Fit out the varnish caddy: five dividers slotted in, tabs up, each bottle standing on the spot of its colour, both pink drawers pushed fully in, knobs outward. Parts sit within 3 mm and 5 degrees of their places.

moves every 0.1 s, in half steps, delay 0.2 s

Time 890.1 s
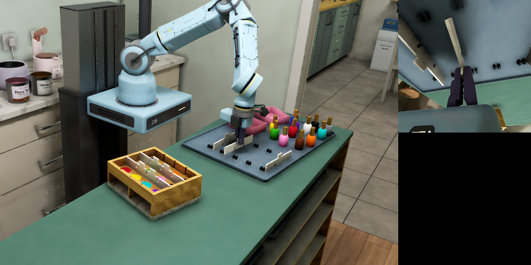C524 R543647567500600500574500433003e531550633

R444466419
R441474418500504500500
R440476421e477504438
R442478420500502500500
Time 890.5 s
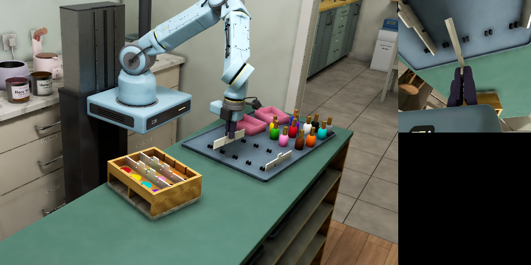C524 R533639553500600501573501432003e526547624

R441478418500502500500
R439478419500502500500
R442478420499504498500
R442478420
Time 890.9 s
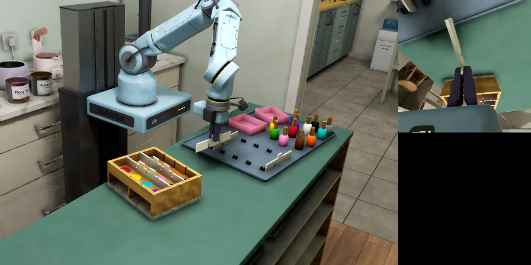C524 R520634535500600501572501430003e520548610

R440476421498502501500
R442476420498504501500
R442476420500504500500
R438478417e453532433
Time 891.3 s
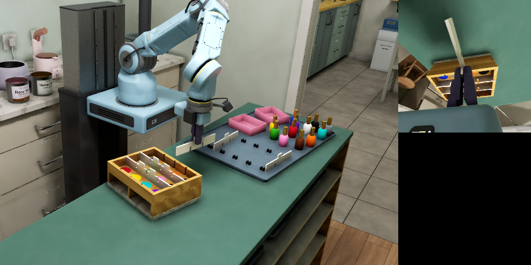C524 R507629518500600500570500429003e511550596

R442486422500502500500
R450498430
R460518443
R474542463497502499500
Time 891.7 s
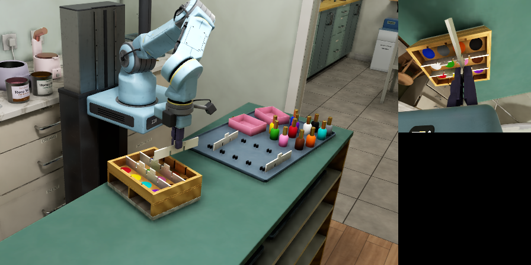C524 R494625501500600501569501427003e501557582

R489550483
R496538495
R497522499
hold
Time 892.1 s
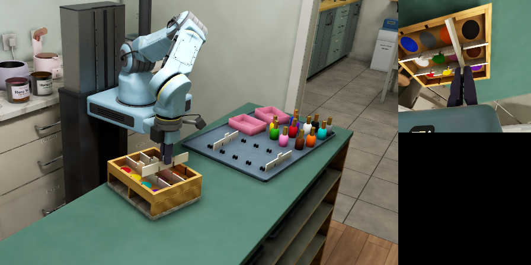C524 R489633494500600500568500427003e495565573

hold
hold
R502506499
R502512499
R500512500500502500500
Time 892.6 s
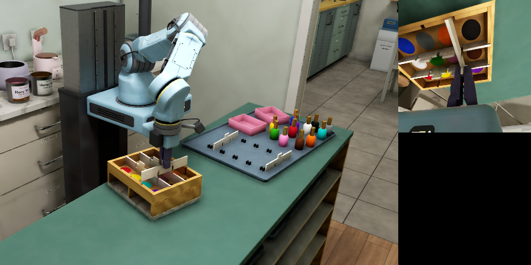C524 R489635494500600500568500427003e496566573

R500508500
R502504499
R504502498
R503502501
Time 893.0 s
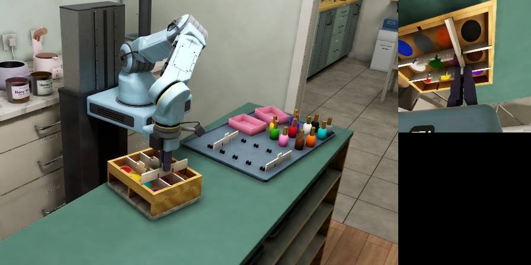C524 R489637494500600500567500426003e496567572

R500500506
R500502504
R500504500
hold
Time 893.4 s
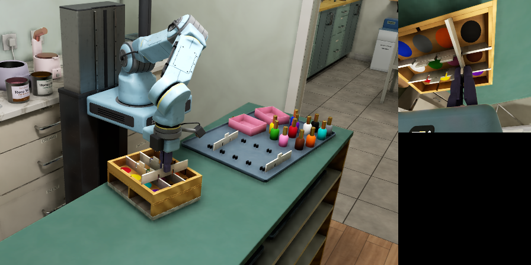C524 R489638494500600499567499426003e496567573

hold
hold
R502504499
R504510498
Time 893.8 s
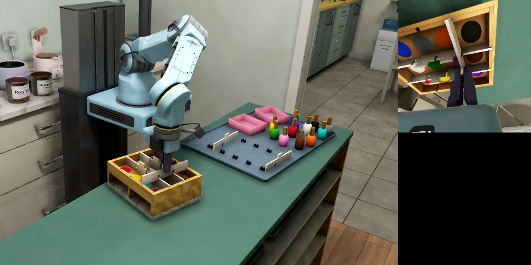C524 R489638494500600500567500426003e496567572

R504512498
R503508501
R499504498
R496504495
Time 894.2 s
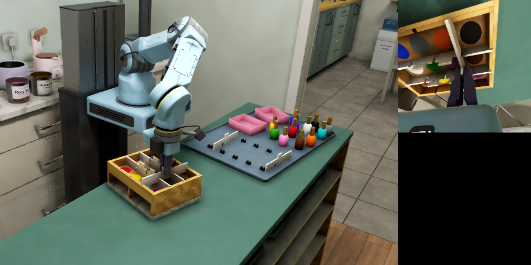C524 R490640493500600500567500426003e496568572

R495502498
R497502503
R500502506
R505502507
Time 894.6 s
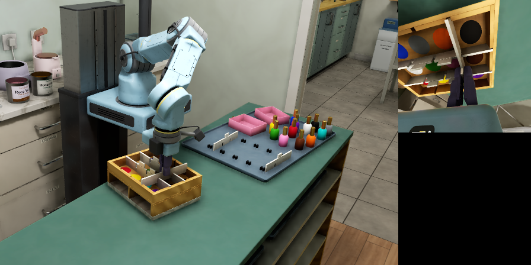C524 R489640493500600500567500426003e496569572

R503504503
R502504499
R501504497
hold
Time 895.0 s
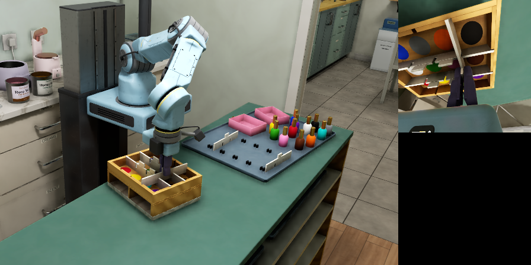C524 R489641494500600499567499426003e497568572

hold
hold
R500506500
R500510500
R500512500
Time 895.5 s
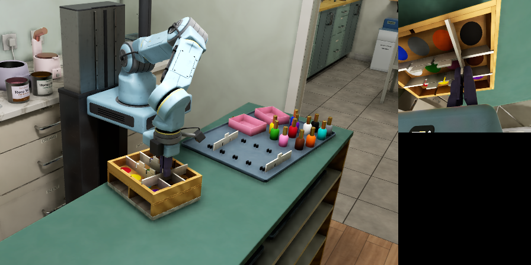C524 R490641493500600500567500426003e496569572

R500510500
hold
R500502500
hold
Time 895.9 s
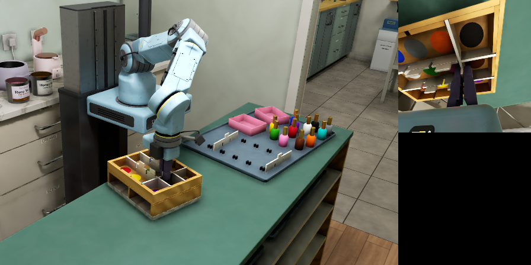C524 R490643493500600500567500426003e497570571

hold
R500502500500500500510
R500502500500500500509
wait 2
R500490500
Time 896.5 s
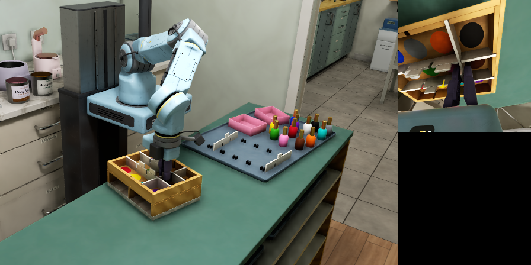C524 R490644493500600500567500426013e497570571

R502476499
R504460505
R508450514e508472520
R518456538500498500500e524460538
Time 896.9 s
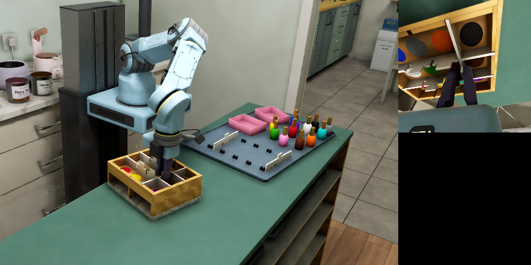C524 R490641493500600500567500426015e496569572

R533478566500496500500
R543494586500496500500
R546502592501494502500
R547504595501494502500
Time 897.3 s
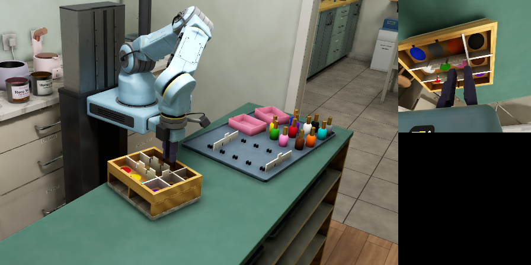C524 R494633502501600500568499427015e501560580

R550504596500494500500
R550504596502492499500e538462577
R549506599502492499500
R548508597501494502500
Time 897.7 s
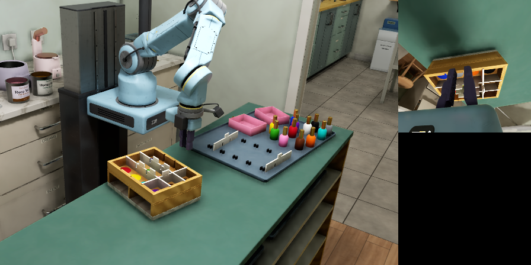C524 R504634522500600499571499430015e510550596

R548506597501494502500
R550504596500494500500
R550504596502494499500
R548504597502492499500
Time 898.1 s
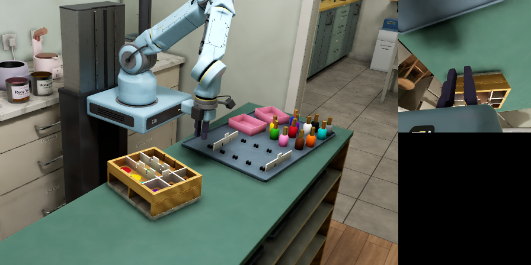C524 R514635543500600500575500434015e517543613

R547506595500492500500e514486578
R547506595500494500500
R550506596501494502500
R542510582
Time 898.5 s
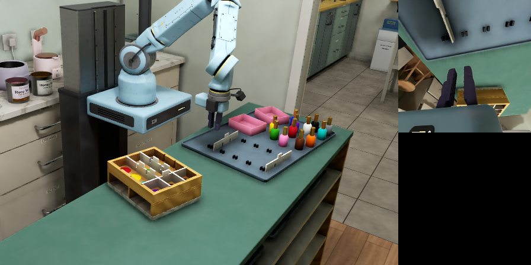C524 R525636564500600500578500438015e520538630

R533520566502496499500
R522526543
R510526520
R502522506
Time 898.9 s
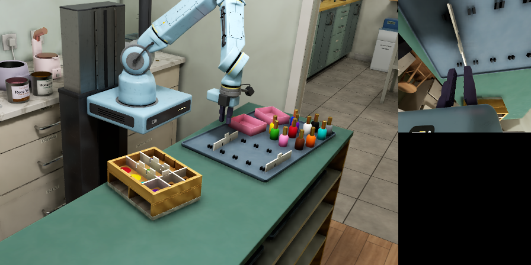C524 R534639582500600500580500441015e522536644

hold
hold
hold
hold
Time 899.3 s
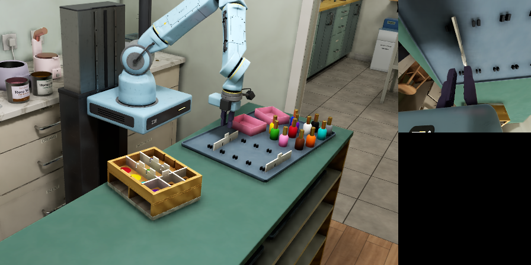C524 R535643584500600501581500441015e524538644

R502510499
R502522499
R502526499
R500526500
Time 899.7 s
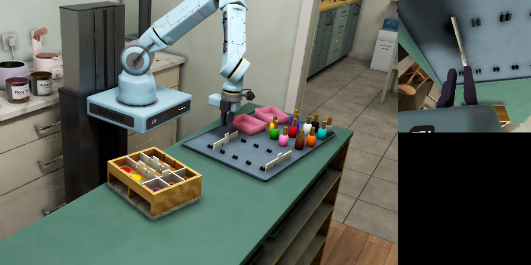C524 R535644584500600501581500441015e524539644

R500530500
R500538500
R498532501
R498520501
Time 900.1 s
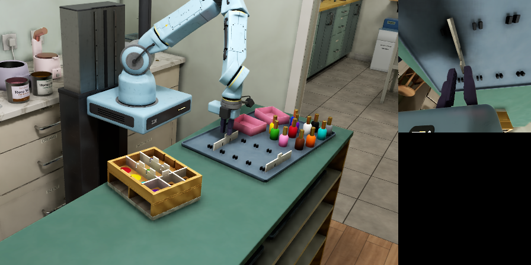C524 R535652584500600501581500441015e528543641

R498510501
hold
hold
hold
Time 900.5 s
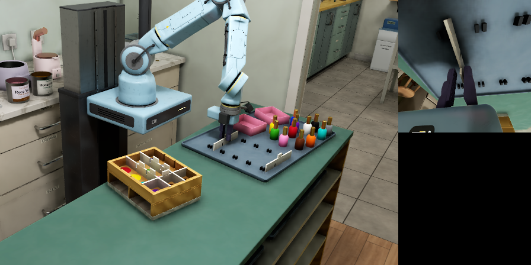C524 R535655584500600501581500441015e529545639

R500500500500500500485
hold
hold
hold
hold
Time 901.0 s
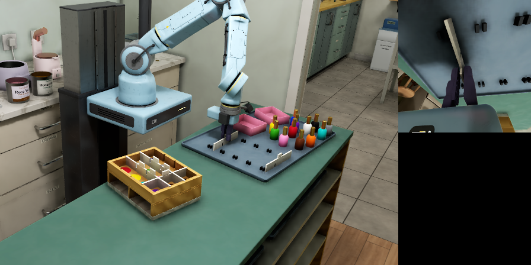C524 R535655584500600501581500441004e529545639

hold
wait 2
R500492500
R499476498
R492460486
